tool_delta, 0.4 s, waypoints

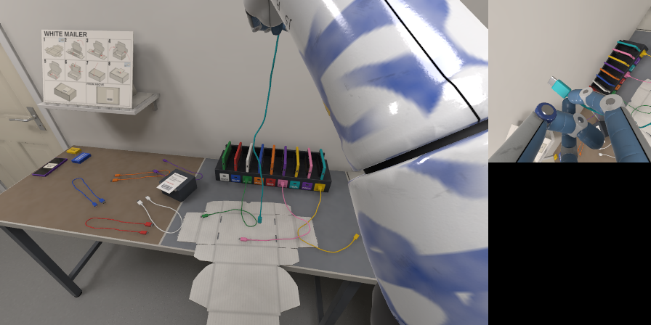R 66 29 464, 24 42 88, -11 91 -40, 12, tips 0 28 99, 5 4 143, -7 3 144. Base. Camera 720, 0 60 80, 100 0 0

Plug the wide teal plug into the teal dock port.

R628457544500496498488t500500500i494498497m504501498 B500500500
